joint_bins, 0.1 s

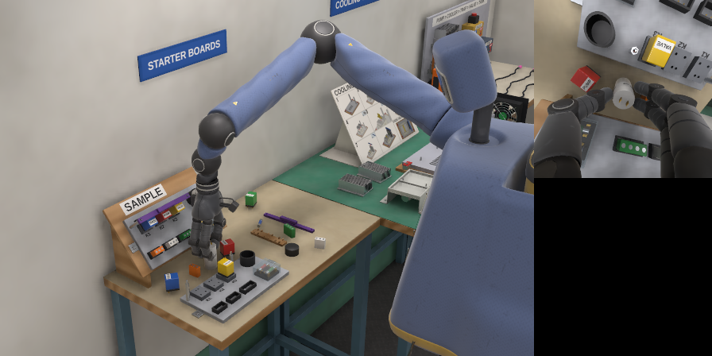R joints 115 3 -112 98 -66 21 84, 695 171 62, 0 2 -100, -19 98 1, 33, tips 0 -28 176, 15 27 178, -15 27 177. Torso joints 580. Camera -343 1392 1069, 51 -74 -45, -83 -56 -1

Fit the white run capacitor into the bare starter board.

128 128 128 128 128 128 128 41 128 129 128 128 127 128 128 126 128 128
